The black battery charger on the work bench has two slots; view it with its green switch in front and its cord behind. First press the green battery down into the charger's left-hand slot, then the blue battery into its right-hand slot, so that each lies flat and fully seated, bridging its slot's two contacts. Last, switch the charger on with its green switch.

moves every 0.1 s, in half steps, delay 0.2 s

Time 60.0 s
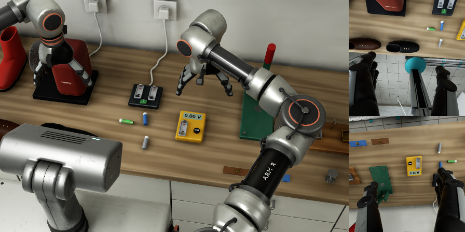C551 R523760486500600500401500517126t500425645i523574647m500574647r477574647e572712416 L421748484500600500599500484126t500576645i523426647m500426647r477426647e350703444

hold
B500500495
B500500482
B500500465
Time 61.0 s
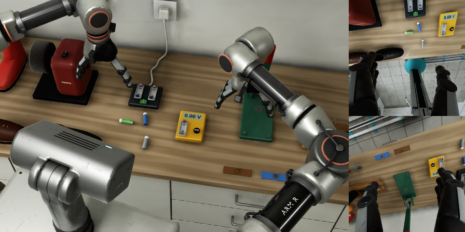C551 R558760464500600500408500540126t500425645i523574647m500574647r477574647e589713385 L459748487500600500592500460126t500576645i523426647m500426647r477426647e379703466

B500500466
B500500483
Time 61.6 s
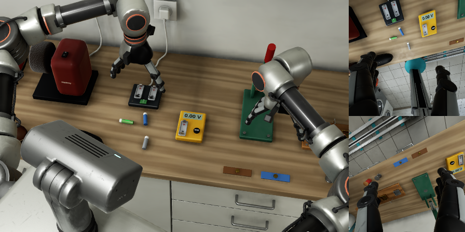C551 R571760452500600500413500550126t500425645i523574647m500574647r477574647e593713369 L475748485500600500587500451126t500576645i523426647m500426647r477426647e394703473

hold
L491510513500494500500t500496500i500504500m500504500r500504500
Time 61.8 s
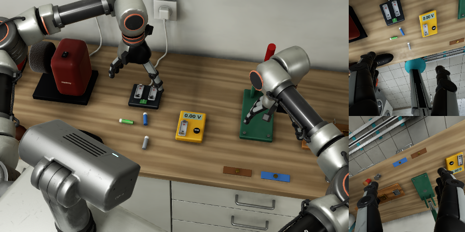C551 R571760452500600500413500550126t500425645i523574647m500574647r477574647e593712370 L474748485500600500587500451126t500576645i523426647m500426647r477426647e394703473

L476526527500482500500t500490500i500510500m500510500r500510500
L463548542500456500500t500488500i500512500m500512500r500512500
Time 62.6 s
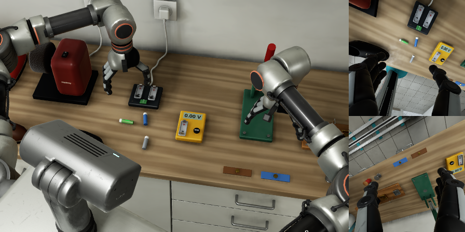C551 R571760452500600500413500550126t500425645i523574647m500574647r477574647e593712370 L463771499500600499595500532093t500559646i523449647m500449647r477449647e385713473

L488586514502406501500t500491499i500511500m500511500r500511500
L490590510500410500500t500491499i500512500m500512500r500512500
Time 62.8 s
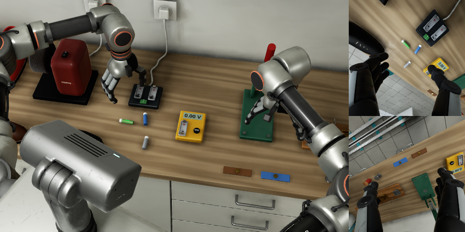C551 R571760452500600500413500550126t500425645i523574647m500574647r477574647e593713370 L462780501500600500577500564082t500555646i523455647m500455647r477455647e384716473

L493592507500418500500t500490500i500512500m500512500r500512500
L497586505500442500500t500490500i500512500m500512500r500512500
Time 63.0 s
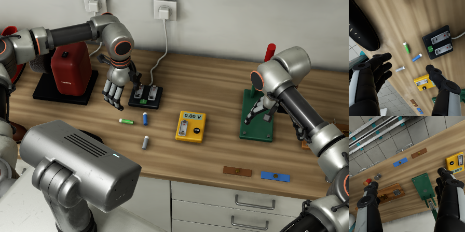C551 R571760452500600500413500550126t500425645i523574647m500574647r477574647e593712370 L461790502500600499551500586071t500550645i523462647m500462647r477462647e384720474

L499572502500466500500t500490500i500512500m500512500r500512500
L499550502501484498500t500489500i500506500m500506500r500506500
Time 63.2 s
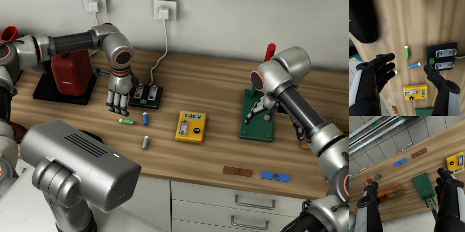C551 R571760452500600500413500550126t500425645i523574647m500574647r477574647e593712370 L460799503500600499529501596058t500545645i523469647m500469647r477469647e384724474

L500530500t500488500i500505500m500505500r500505500
L500514500t500488500
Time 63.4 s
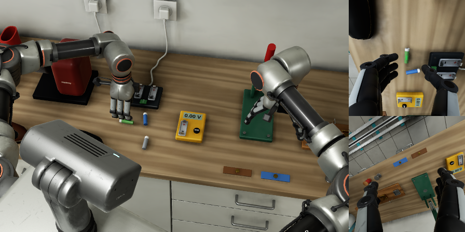C551 R571760452500600500413500550126t500425645i523574647m500574647r477574647e593712370 L460805503500600499522501598047t500539645i523475647m500475647r477475647e385727474

L498504499502500501500t500494500
Lt500494499i500504499m500504499r500504499
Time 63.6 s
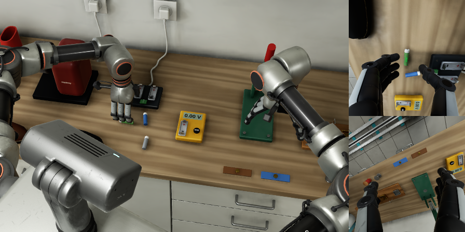C551 R571760452500600500413500550126t500425645i523574647m500574647r477574647e593712370 L460807503500600500522500598038t500533645i523477647m500477647r477477647e385728474

L500498500500500500500t500497500i500500499m500500499r500500499
Lt500497499i500501499m500501499r500501499
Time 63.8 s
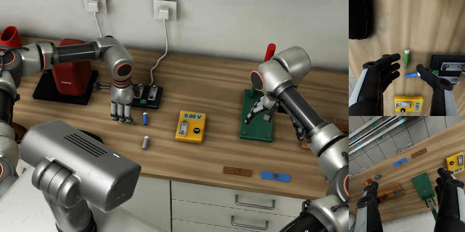C551 R571760452500600500413500550126t500425645i523574647m500574647r477574647e593712370 L460807503500600500522500598034t500530645i523478647m500478647r477478647e385728474

L500500500t500492498i500502499m500502499r500502499
Lt500499500i500499501m500499501r500499501
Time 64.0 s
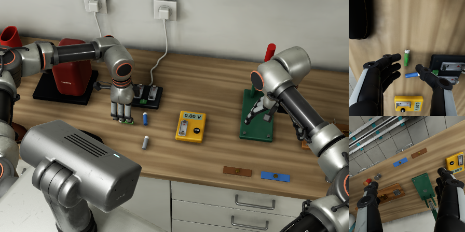C551 R571760452500600500413500550126t500425645i523574647m500574647r477574647e593713370 L460807503500600500522500598032t500528645i523478646m500478646r477478646e385728474

Lt500495499i500501500m500501500r500501500
L500502500t500499501i500501501m500501501r500501501
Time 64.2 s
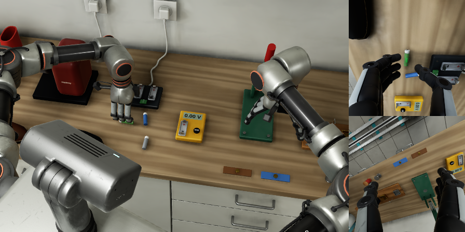C551 R571760452500600500413500550126t500425645i523574647m500574647r477574647e593713370 L460807503500600500522500598028t500525644i523479646m500479646r477479646e385728474

L498514499t500499500i500501500m500501500r500501500
L497526500t500493498i500504499m500504499r500504499
L497532500t500499500i500501500m500501500r500501500
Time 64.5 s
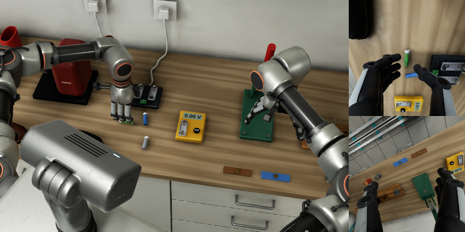C551 R571760452500600500413500550126t500425645i523574647m500574647r477574647e593712370 L460808503500600500522500598026t500524644i523479647m500479647r477479647e385729474

L497532500t500494498i500503499m500503499r500503499e504508501
L498530499t500501502i500499501m500499501r500499501
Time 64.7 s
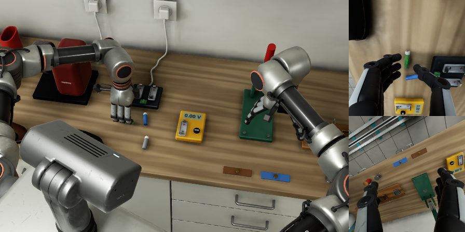C551 R571760452500600500413500550126t500425645i523574647m500574647r477574647e593713370 L460811503500600500522500598023t500521644i523481646m500481646r477481646e385730474

L498524499t500498500i500501500m500501500r500501500
L498518499t500494498i500504499m500504499r500504499
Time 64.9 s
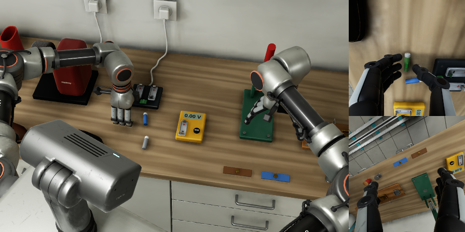C551 R571760452500600500413500550126t500425645i523574647m500574647r477574647e593712370 L459814503500600500522500598021t500520643i523482646m500482646r477482646e386731474

L500510500t500501500i500499500m500499500r500499500
L501506498t500502501
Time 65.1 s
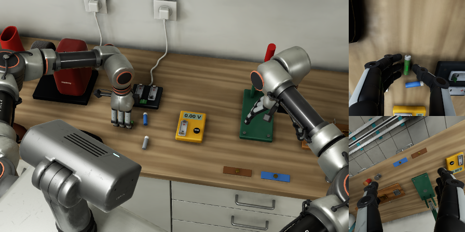C551 R571760452500600500413500550126t500425645i523574647m500574647r477574647e593712370 L459817503500600500522500598021t500520644i523481646m500481646r477481646e386732474

Lt500504502i500497501m500497501r500497501
Li500497501m500497501r500497501
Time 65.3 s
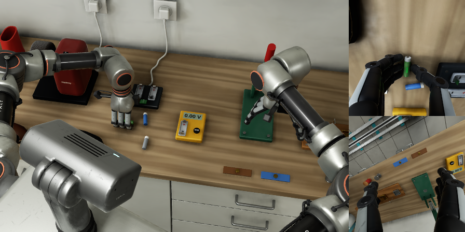C551 R571760452500600500413500550126t500425645i523574647m500574647r477574647e593712370 L459818503500600500522500598018t500518643i523483646m500483646r477483646e386732474

L500504500
Lt500499501i500501501m500501501r500501501
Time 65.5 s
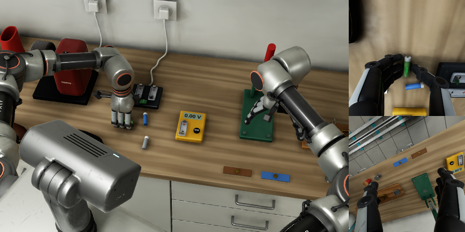C551 R571760452500600500413500550126t500425645i523574647m500574647r477574647e593712370 L459817503500600500522500598020t500519644i523481646m500481646r477481646e386732474

Lt500497501i500504501m500504501r500504501
Lt500496500
Lt500495500i500505500m500505500r500506500
Lt500495500i500506500m500506500r500506500
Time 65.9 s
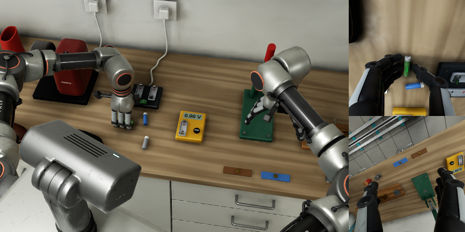C551 R571760452500600500413500550126t500425645i523574647m500574647r477574647e593712370 L459817502500600500522500598018t500518645i523483647m500483647r477483647e386732474

Lt500495500i500506500m500506500r500506500
Lt500501500i500503500m500506500r500503500
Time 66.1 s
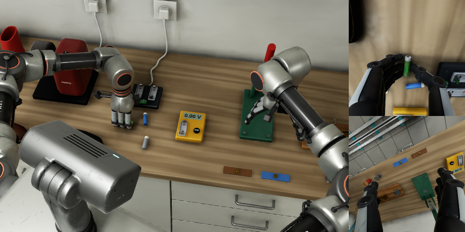C551 R571760452500600500413500550126t500425645i523574647m500574647r477574647e593712370 L459817502500600500522500598013t500516645i523485647m500485647r477486647e386732474

Lt500492497i500504498m500504498r500505498
Lt500484492i500508496m500508496r500508496
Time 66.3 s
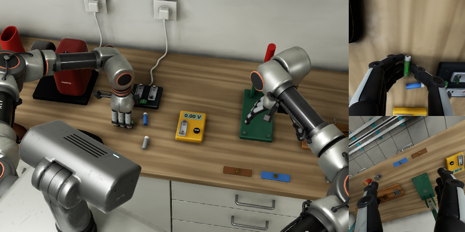C551 R571760452500600500413500550126t500425645i523574647m500574647r477574647e593712370 L459817502500600500522500598010t500515646i523487648m500487648r477487648e386732474

Lt500477488i500511495m500511495r500511495
hold
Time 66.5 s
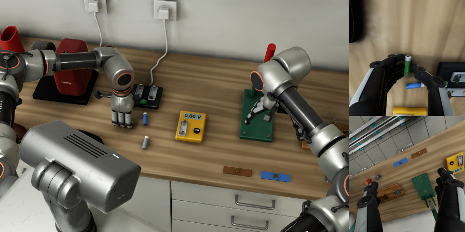C551 R571760452500600500413500550126t500425645i523574647m500574647r477574647e593712370 L459817502500600500522500598010t500515645i523488647m500488647r477488647e386732474

hold
L500486503t500479490
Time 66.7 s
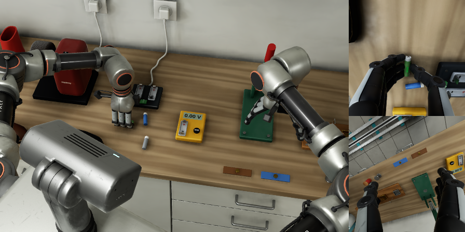C551 R571760452500600500413500550126t500425645i523574647m500574647r477574647e593712370 L459817503500600500522500598008t500514644i523488646m500488646r477489646e386732474

L501462506500506500500
L506436519500536500500
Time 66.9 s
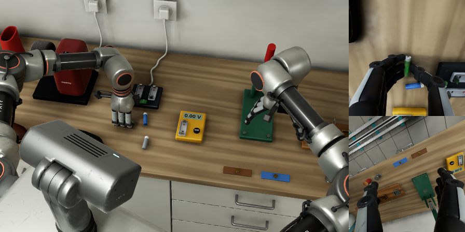C551 R571760452500600500413500550126t500425645i523574647m500574647r477574647e593712370 L459817503500600500522500598008t500514644i523488646m500488646r477488646e386732474

L511424532500570500500
L515432545500588500500
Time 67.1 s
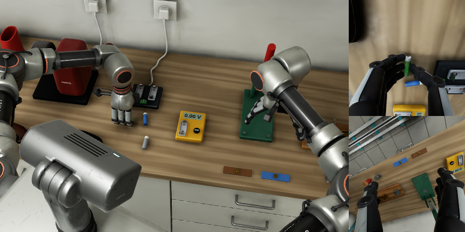C551 R571760452500600500413500550126t500425645i523574647m500574647r477574647e593712370 L459812504500600500527500596008t500514644i523488646m500488647r477488646e386729474

L518448554500596500500
L518466561499598502500
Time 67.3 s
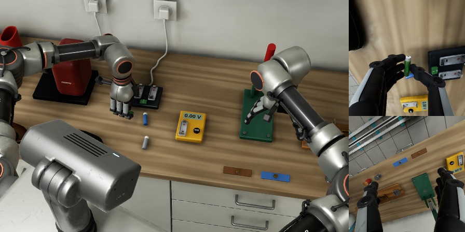C551 R571760452500600500413500550126t500425645i523574647m500574647r477574647e593712370 L461803508501600500554500584008t500514644i523488646m500488647r477488646e388726475

L520478565500598500500
L522494569503596500500
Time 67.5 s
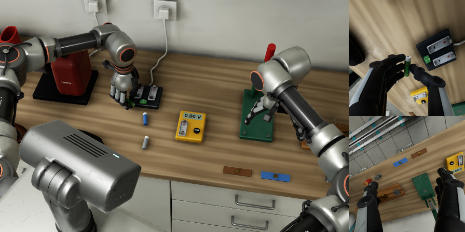C551 R571760452500600500413500550126t500425645i523574647m500574647r477574647e593712370 L463798514500600499581500559008t500514644i523488646m500488647r477488646e393726475

L523510572503588500500
L519530563502564501500
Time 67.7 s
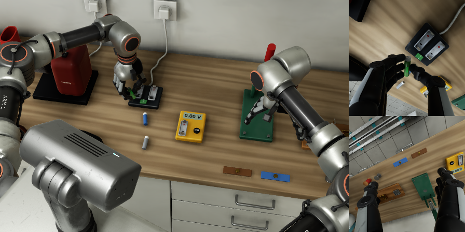C551 R571760452500600500413500550126t500425645i523574647m500574647r477574647e593712370 L465797522500600499597500526008t500514644i523488646m500488647r477488646e399727476

L515542548502538501500
L508540527503516500500
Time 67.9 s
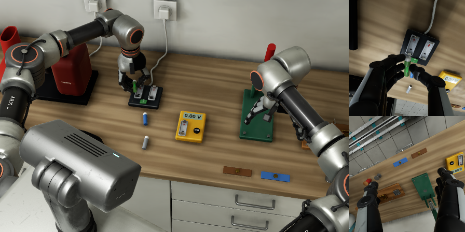C551 R571760452500600500413500550126t500425645i523574647m500574647r477574647e593712370 L467798529500600499600500496008t500514644i523488646m500488647r477488646e407730476

L503528510
L499516502
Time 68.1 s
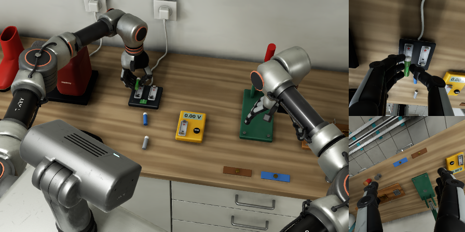C551 R571760452500600500413500550126t500425645i523574647m500574647r477574647e593712370 L469803534499600499599500485008t500514644i523488646m500488647r477488646e412733475

hold
hold
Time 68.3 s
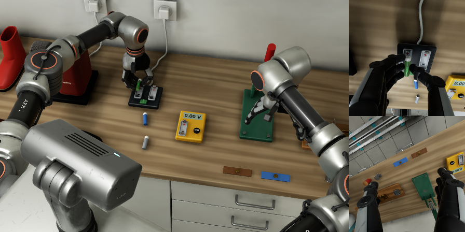C551 R571760452500600500413500550126t500425645i523574647m500574647r477574647e593712370 L469805534500600500599500485008t500514644i523488646m500488647r477488646e412734475

hold
hold
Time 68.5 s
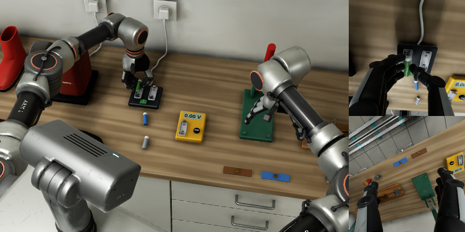C551 R571760452500600500413500550126t500425645i523574647m500574647r477574647e593712370 L468806534500600500599500485008t500514644i523488646m500488647r477488646e412734475

hold
hold
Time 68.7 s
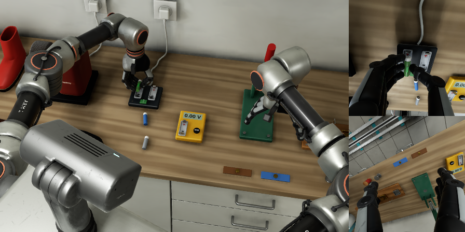C551 R571760452500600500413500550126t500425645i523574647m500574647r477574647e593712370 L469806534500600500599500485008t500514644i523488646m500488647r477488646e412734475

hold
L500506500500504500500
L498514499
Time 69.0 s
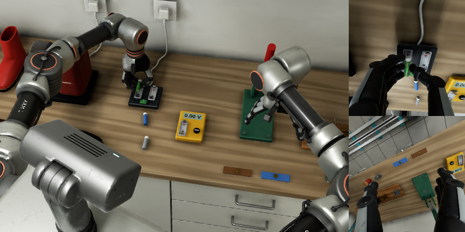C551 R571760452500600500413500550126t500425645i523574647m500574647r477574647e593712370 L469806534500600500599500485008t500514644i523488646m500488647r477488646e412734475

L498516499500502500500
L498512499
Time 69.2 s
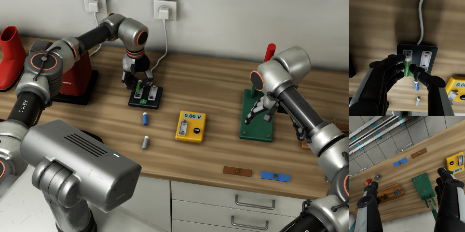C551 R571760452500600500413500550126t500425645i523574647m500574647r477574647e593712370 L469807534500600500599500483008t500514644i523488646m500488647r477488646e412734475

L500508497
L500506497
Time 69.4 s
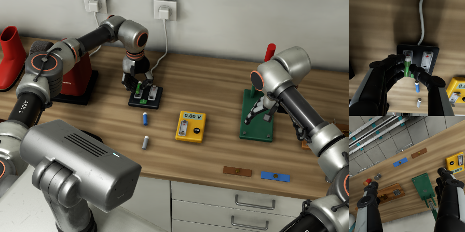C551 R571760452500600500413500550126t500425645i523574647m500574647r477574647e593712370 L468808534500600500598500483008t500514644i523488646m500488647r477488646e412735475

L500506497
L500510500
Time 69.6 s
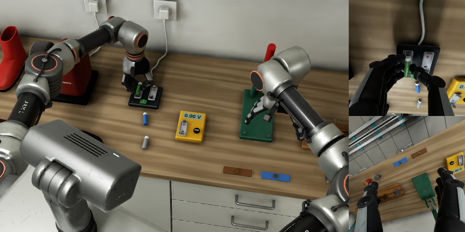C551 R571760452500600500413500550126t500425645i523574647m500574647r477574647e593712370 L468809534500600500598500483008t500514644i523488646m500488647r477488646e412735475

L499512502
L502514501
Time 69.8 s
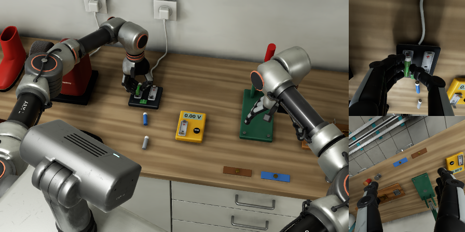C551 R571760452500600500413500550126t500425645i523574647m500574647r477574647e593712370 L468810534500600500599500483008t500514644i523488646m500488647r477488646e412736475

L502512501
L500506500
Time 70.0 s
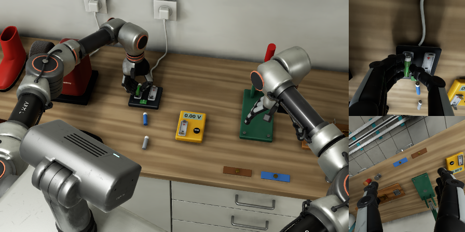C551 R571760452500600500413500550126t500425645i523574647m500574647r477574647e593712370 L468811534500600500599500483008t500514644i523488646m500488647r477489646e412737475

hold
hold
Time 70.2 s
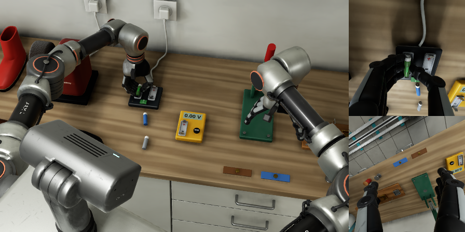C551 R571760452500600500413500550126t500425645i523574647m500574647r477574647e593712370 L468811534500600500599500483008t500514644i523488646m500488646r477489646e412737475

Lt500484493i500508497m500508497r500508497
Lt500495498i500503499m500503499r500503499
Lt500501500i500499500m500499500r500499500
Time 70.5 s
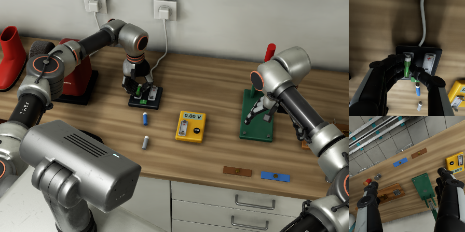C551 R571760452500600500413500550126t500425645i523574647m500574647r477574647e593712370 L468811534500600500599500483008t500514644i523488646m500488646r477489646e412737475

Lt500501500i500499500
Lt500501499i500498500m500498500r500498500
